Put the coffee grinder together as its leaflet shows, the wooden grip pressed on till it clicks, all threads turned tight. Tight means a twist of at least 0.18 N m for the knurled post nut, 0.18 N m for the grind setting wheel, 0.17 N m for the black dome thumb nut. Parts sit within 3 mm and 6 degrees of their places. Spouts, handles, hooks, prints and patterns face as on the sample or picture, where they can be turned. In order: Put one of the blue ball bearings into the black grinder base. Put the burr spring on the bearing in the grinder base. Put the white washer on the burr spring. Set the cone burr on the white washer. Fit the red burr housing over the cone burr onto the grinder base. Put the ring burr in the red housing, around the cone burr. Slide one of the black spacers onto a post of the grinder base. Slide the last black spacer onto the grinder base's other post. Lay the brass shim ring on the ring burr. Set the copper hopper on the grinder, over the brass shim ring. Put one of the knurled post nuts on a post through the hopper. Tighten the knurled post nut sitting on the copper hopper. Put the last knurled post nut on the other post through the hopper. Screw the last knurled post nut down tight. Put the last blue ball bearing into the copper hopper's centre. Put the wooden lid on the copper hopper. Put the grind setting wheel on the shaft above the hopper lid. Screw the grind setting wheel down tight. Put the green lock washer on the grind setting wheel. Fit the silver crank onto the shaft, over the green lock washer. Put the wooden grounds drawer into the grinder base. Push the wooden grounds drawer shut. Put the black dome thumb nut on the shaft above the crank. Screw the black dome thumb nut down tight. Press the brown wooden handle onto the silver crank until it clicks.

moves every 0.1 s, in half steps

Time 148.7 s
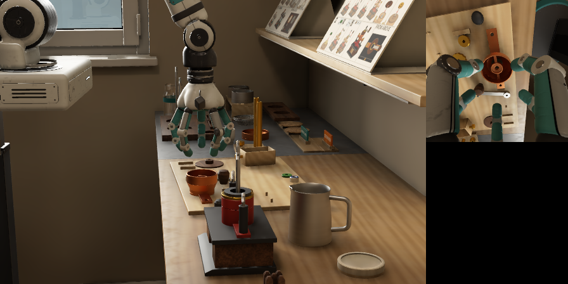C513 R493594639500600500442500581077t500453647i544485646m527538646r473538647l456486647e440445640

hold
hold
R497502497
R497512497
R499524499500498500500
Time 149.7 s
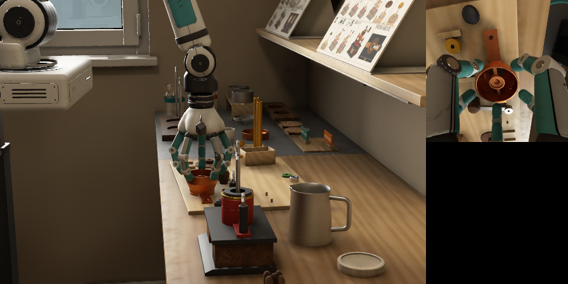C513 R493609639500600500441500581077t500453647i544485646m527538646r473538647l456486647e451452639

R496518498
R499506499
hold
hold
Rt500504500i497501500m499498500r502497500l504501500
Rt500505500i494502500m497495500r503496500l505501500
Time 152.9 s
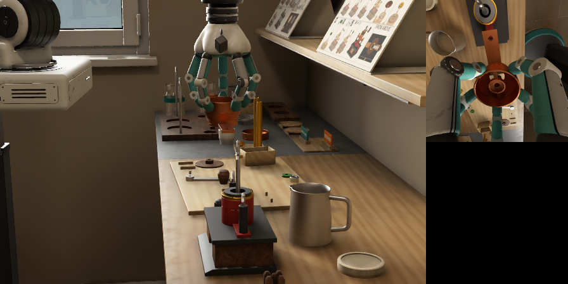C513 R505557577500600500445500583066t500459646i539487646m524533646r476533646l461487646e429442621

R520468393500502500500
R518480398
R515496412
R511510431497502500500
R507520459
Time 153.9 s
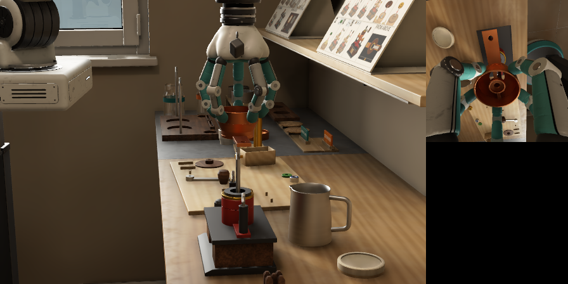C513 R510557548499600500446500584066t500459646i539487646m524533646r476533646l461487646e438452607

R499500501
R497510503
R498520504501500499500
R498526504
R497528503
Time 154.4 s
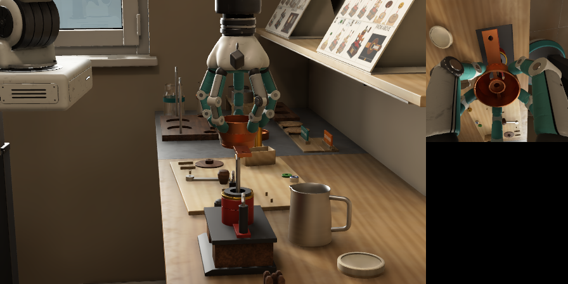C513 R510562549500600500446500584066t500459646i539487646m524533646r476533646l461487646e439453606

R497528503
R499528501
R497528500
R497528500
R499526501
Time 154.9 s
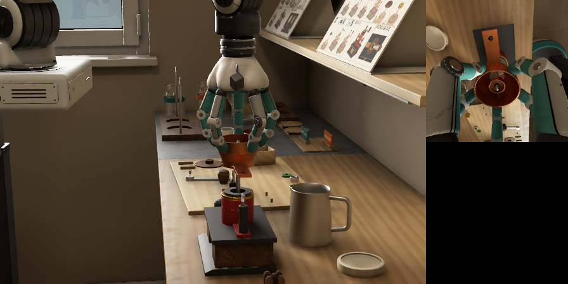C513 R510571549500600500446500584066t500459646i539487646m524533646r476533646l461487646e442455604

R499528501
R499528501
R497528500
R497528503
R497528503
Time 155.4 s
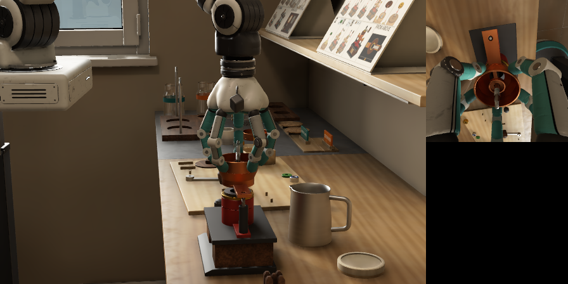C513 R510580549500600500446500584066t500459646i539487646m524533646r476533646l461487646e445459601

R499522501
R497518500
R497510500m490484493r510485494l518505494
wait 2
Rt500507499i491503498m495492498r505492498l509503498
R499496501t500501500i500501500m500500501r501500500l500501500
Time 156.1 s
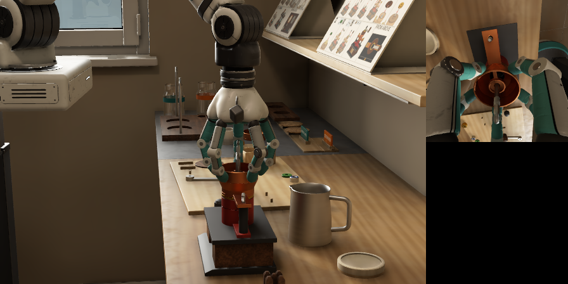C513 R510583549500600500446500584066t500459646i539487646m524533646r476533646l461487646e446460600

R499494501t500499500i501500500m500501500r500501500l499500500
R499492501
R499478501t500499500m500500499r499500500
R497458503t500502499i498500499m498498499r502497499l503501499
R497438503t500508498i490503498m494491498r506491497l511503497
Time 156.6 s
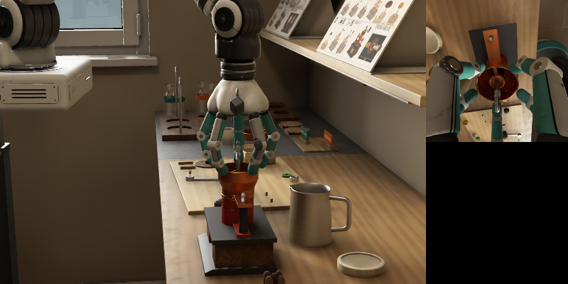C513 R510579549500600500446500584069t500457646i540487646m525534646r475534647l460487646e445458602

R497426503t500512497i484505496m490486496r510486495l516505495
R502434509500502500500t500513497i483505495m490486495r510486495l517505495
R509450519t500497502i504499502m503504502r497503503l496498503
R520468541500506500500t500496503i507498504m504506504r496505504l494498504
R533482564501514499500t500500503i504499504m502503504r498503504l497499504
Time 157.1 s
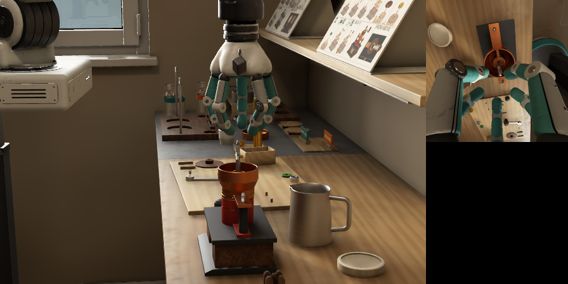C513 R513564553500600500448500586051t500465646i532490645m519527645r481526646l469490645e441453607

R545498586501522499500t500507500i495502501m497495501r503496501l505502501
R550512600503528500500t500510500i491503500m494492500r506492500l509503500
R552522606504534499500t500505500i495501500m497496500r503496500l505502500
R554526605504538499500t500505500i495501500m497496500r503496500l504501500
R554532602504540499500t500503498i496501498m497496498r503496498l504501498
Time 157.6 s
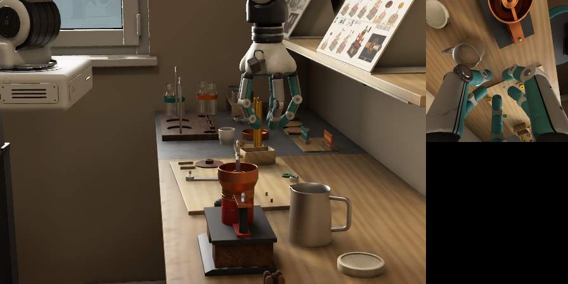C513 R527568580501600502474498597035t500474647i525492647m515521647r485521647l476492647e447453616

R553536601504542499500t500508497i489504495m493491495r507490495l511504495
R551542599504542499500t500501500i499501500m500499500r501500500l501500500
R550546598504542499500t500501500i497501499m498498499r502498499l503501499
R548550596506540500500t500497502i504499503m503503503r497504503l495499503
R549554593507538499500
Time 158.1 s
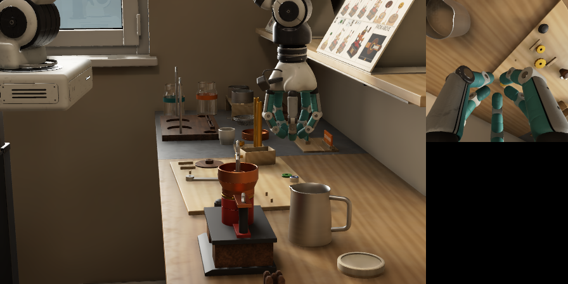C513 R542580608502600505514495599025t500478646i520494645m512517645r489516645l481494645e459461625

R545560589504536499500
R541562582504532499500r499501500
R535558566504524499500m500501500
R526554550503516500500
R515544532501510499500
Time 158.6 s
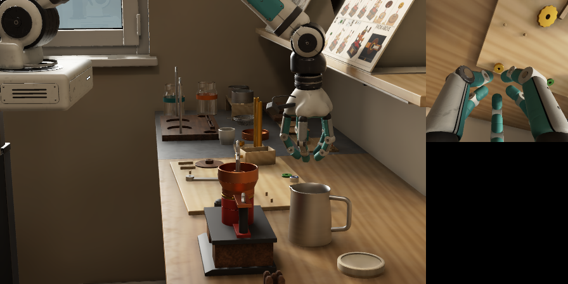C513 R553597628503600507539492592030t500477647i522493647m514519647r487519646l478493647e470473632

R508532517
R504514507
hold
hold
hold
hold
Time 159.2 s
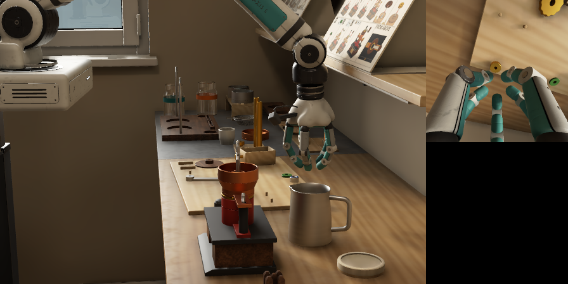C513 R555601631504600507541492591031t500477647i522493647m514519647r486519646l478493647e472476633

R497510497
R497526497501500501500
R497542497
R497552497
R496550498
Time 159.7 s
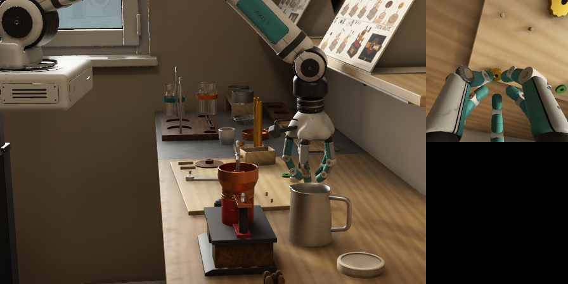C513 R555610630503600508541492591031t500477647i522493647m514519647r486519646l478493647e475481633

R496542498
R497528500501502499500
R499518499
R499508499500500500500
hold
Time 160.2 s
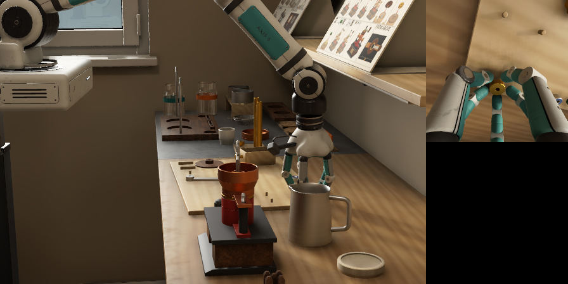C513 R554618630503600508541491591030t500477646i522493647m514519647r486519646l478493647e477486632

hold
Rt500501500i498500500m499499500r501499500l502500500
Rt500505500i495501500m497496500r503496500l505501500
Rl506501500
Rt500505500i495502500m497496500r503496500l506502500
Rt500499500i495502500m500499500r500500499l501501500
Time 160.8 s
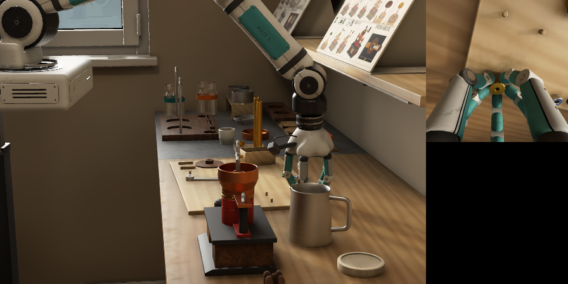C513 R554618630503600508541491591023t500481647i518494647m512516647r488516647l482494648e477486632

Rt500502499i497501498m498497498r502497498l504502498
Rt500505497i493502495m494493495r505493496l509503495
Rt500509496i489504493m492489493r508489494l513504493
Rt500509496i488504494l514504493
Rl514504493
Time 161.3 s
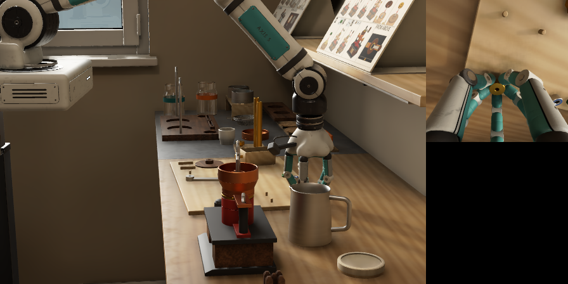C513 R554618630503600508541491591021t500482646i517494646m511515646r489515646l483495647e477486632

Ri489504494
Rm492491494
hold
R499496499
R493482495
R486464491
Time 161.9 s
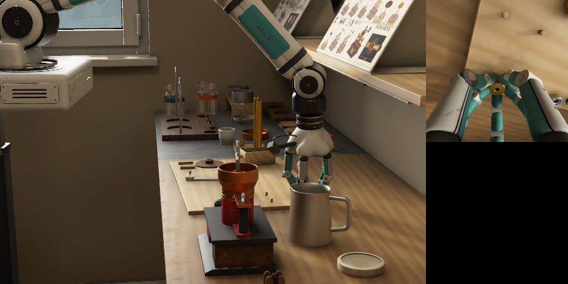C513 R554617630503600508541491591021t500482646i517494646m511515646r489515646l483494647e477485632

R473450476500498500500
R460440455500494500500
R457430434500492500500
R458424420501490501500
R462424410501486501500
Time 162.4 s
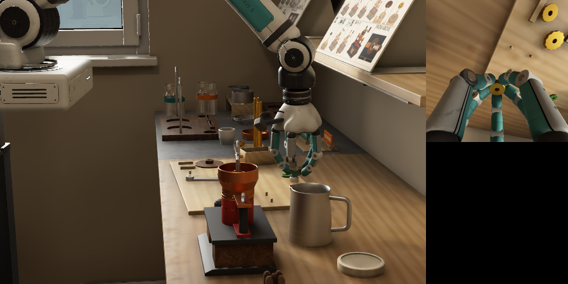C513 R545600616503600509536491593021t500482646i517494646m511515646r489515646l483494647e467470626

R470426403501484501500
R474432399501484501500
R477436397501484501500
R479438395501482501500
R478442394501482501500
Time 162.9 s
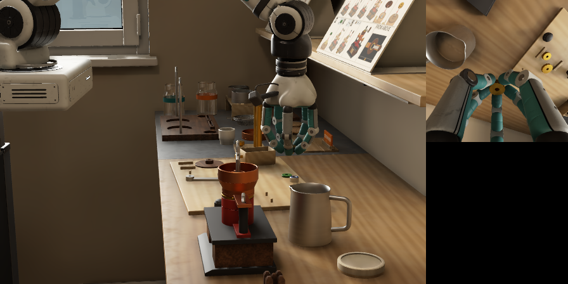C513 R538581589501599511521489597021t500482646i517494646m511515646r489515646l483494647e458463615

R476448392501484499500
R476454390501484499500i489503494m492491494r508490494l514503492
R472462388500482500500
R469472388501482501500
R464484388501484501500
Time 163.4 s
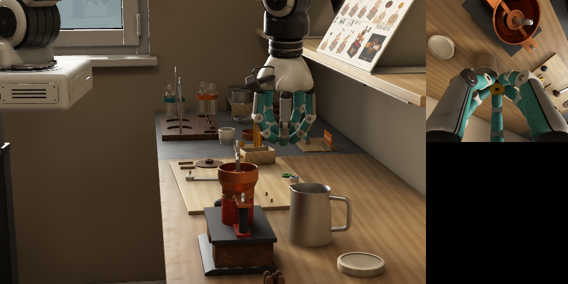C513 R531570558499599513504487599021t500482646i517494646m511515646r489515646l483494647e454466602

R455500390500486500500
R446518401501488499500
R439534417501490499500
R444544440500492500500
R454544463
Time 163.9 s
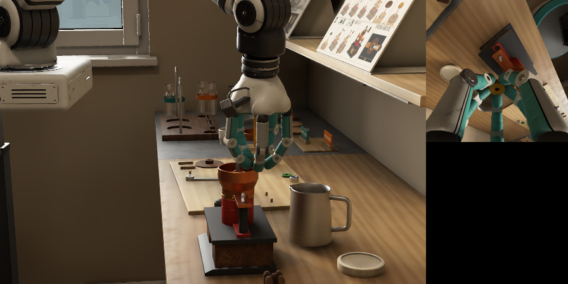C513 R516577533498599515493485599021t500482646i517494646m511515646r489515646l483494647e450474589

R468536483497498500500
R481526493499498499500
R492514500
hold
hold
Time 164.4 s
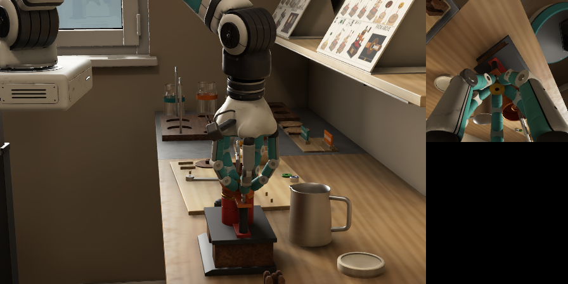C513 R512583530498599514492486599021t500482646i517494646m511515646r489515646l483494647e449475586

R497496503
R497498503
R498508504
R498518507499500501500
R498520507
R497514503
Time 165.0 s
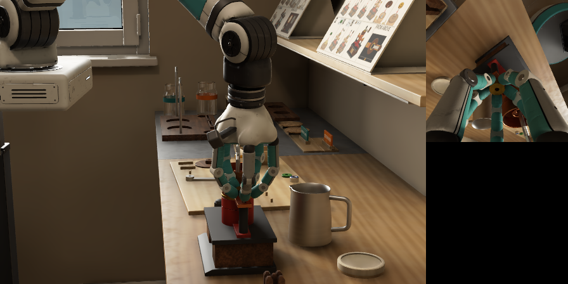C513 R512587531497599514492486599021t500482646i517494646m511515646r489515646l483494647e450476586

R497506503t500508495m492492494
R497500503
hold
hold
R497498503500512500500
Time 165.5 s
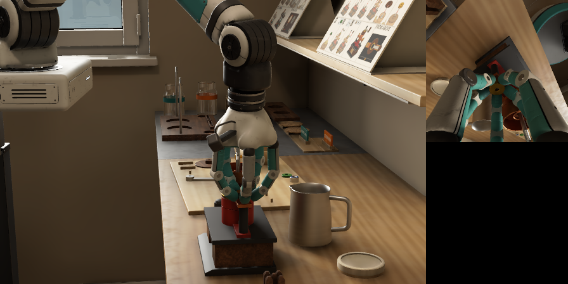C513 R512588531498599514493486599021t500482646i517494646m511516646r489515647l483494647e450477586

R497498503500526503500
R497498503498532504500
R497498503500530506500t500506497i492503496m494494496r506493495l511502494
R497496503500518503500t500502500i497501499m498498499r502497499l504501499
Rt500499500i501500500m499501500r499500500l500499500
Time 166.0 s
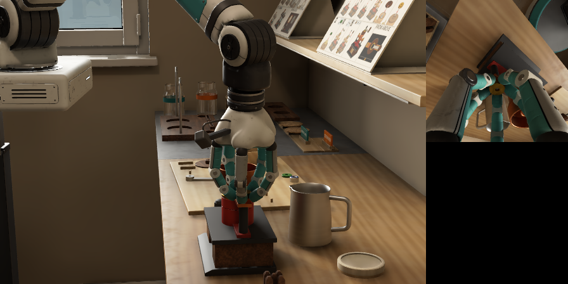C513 R512588530498599513515487598022t500482646i517494647m513514647r489516647l482495647e450477586

R497494503m498502500l500499500
R497492503t500499499m499503499r500500499l500499499
R500486500i501500499r500500499l500499499
R500478497t500498500i502499500m500504500r500501499l500499499
R499472496t500499500
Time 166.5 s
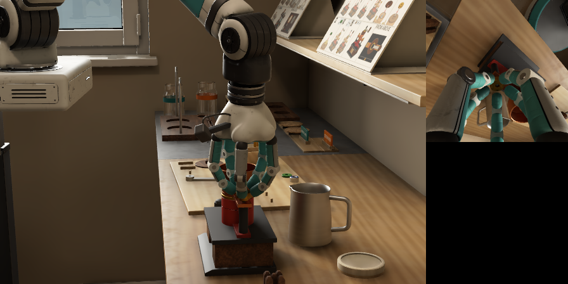C513 R512585530498599513515487598026t500480645i519493646m512517646r488517646l480494647e450476586

R499474496t500499501i500501501m500500501r501499500l502501500
R499484493t500504501i496502500m497496500r503496500l505502500
R499494493t500507501m495493500
R499498499t500504500i495502500m497496500r503496500l505502500
R497498505t500505500i495501500m497496500r503496500l505501500
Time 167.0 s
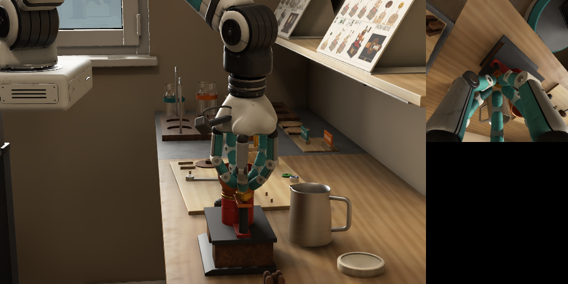C513 R512582528498599513516487598015t500485647i515495647m509513647r491513647l485496647e449476586

R495500510499500499500i496501500m498497500r503496500l504501500
R497500511t500504498i496501497m497496497r502496497l505501497
R498500510499500499500t500501500i499501500m499499500r501499500l501500500
R498502507m500499500
R498510504r500500501
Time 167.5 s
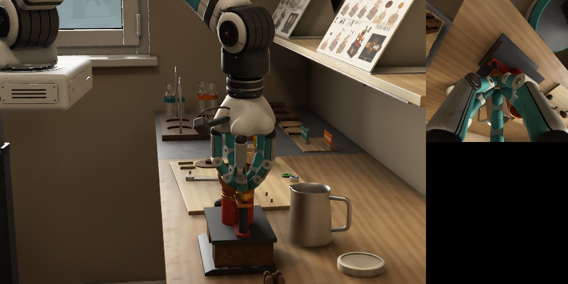C513 R512583530499599512515488598010t500487647i512496647m508510647r492511647l488496647e449474587

R498516504499502501500i499500500
R498512504498522504500
R496508504500546506500
R496508504500572508500
R496508504499594511500l500499500
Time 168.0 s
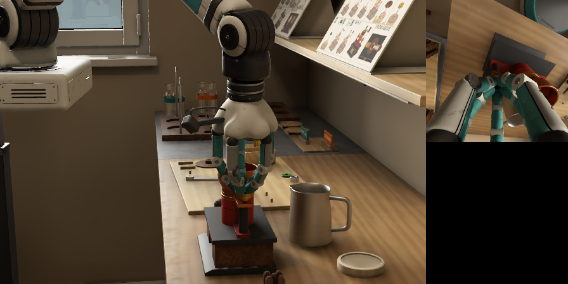C513 R512584530499599511555491583010t500487647i512495647m508510646r492511647l489497646e449474587

R496508504501604513500
R496508504501604513500i498502499
R496506504501604513500l500498501
R494506505501606513500i499501499
R494506505501606513500
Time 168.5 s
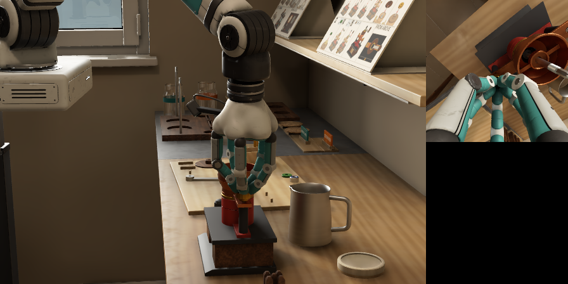C513 R512585530499599511600501500010t500487647i512496647m508510646r493511647l489498645e449475587

R494506505501606513500l499497502
R496506504501606513500
R496506504501606513500i499500500m499500500l498496502
R496506504501604513500l497495503
R495506507501604513500
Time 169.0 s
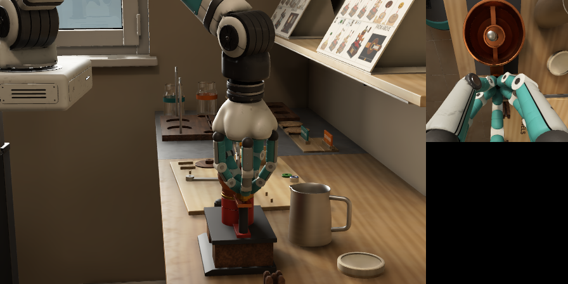C513 R512585530499599512554510417010t500487647i512496647m508510647r493512647l490498646e449475587

R495506507501606513500l496494503
R497506505501606513500
R497506505501606513500l496494503
R496506504501606513500
R496506504501604513500i501501500r501498499
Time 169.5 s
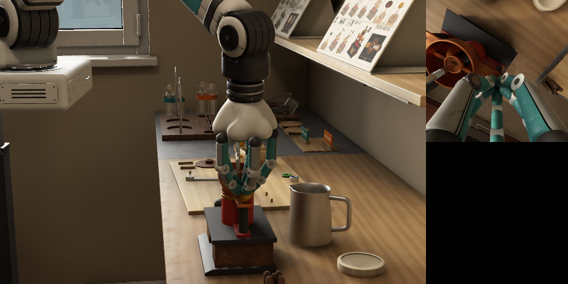C513 R512585530499599512458511410011t500487647i511496646m507511647r492512647l489496647e449475587

R496506504501604513500r501497499
R496506504499606511500
R496506504498606513500i501501501l497497501
R497506505499606514500r502496498
R497506505501606513500i502501502
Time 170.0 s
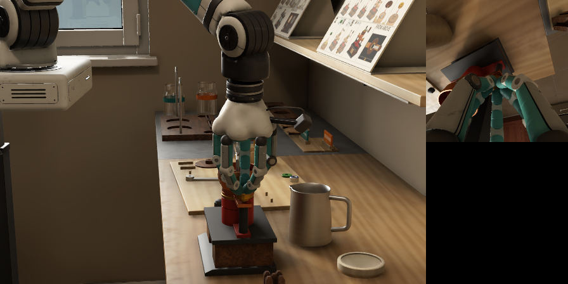C513 R512585530499599511401501486011t500487647i510496646m507511647r492512648l486493648e449475587

R497506505501604513500r503495498l501501499
R496506504501602513500r503495497l502503498
R496506504501584510500i503500502r501499499
R497506505501560507500m499498499r500501500l502502499
R497506505501532504500r499502501
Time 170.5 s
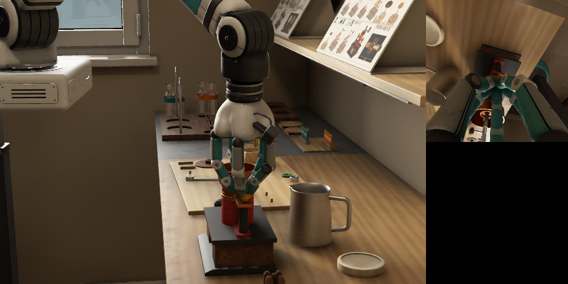C513 R512585530499599512418493557009t500487647i510496646m509511647r494509646l487495647e449475587

R497506505500512503500i504500503m498498499
Ri505500503m497497499
hold
R496506504i506500503m496497498
R496498504
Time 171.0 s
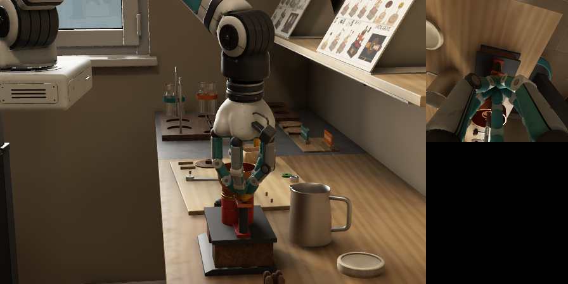C513 R512585530499599511419493559009t500487647i510496646m508511648r493510647l487496647e449474587

R497492503501496499500m496497497
R497490503500478497500m499498499
R496490501500454494500i504500501m500499500
R499492501500428492500i498500499m501500500
R499496501501406489500i497500498
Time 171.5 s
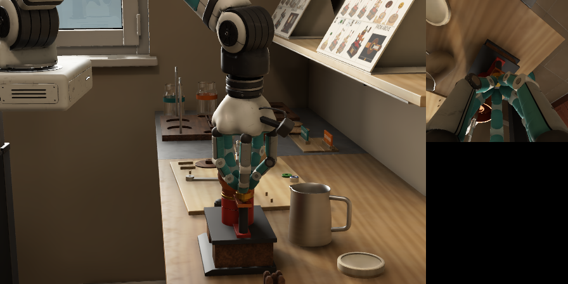C513 R512583530499599512402497519008t500488647i515496648m507509647r492510647l487496647e449474588

R499498501502396487500i496500498
R497498503502396487500
R497498503501396486500
R499498501499396487500
R499498501499396487500
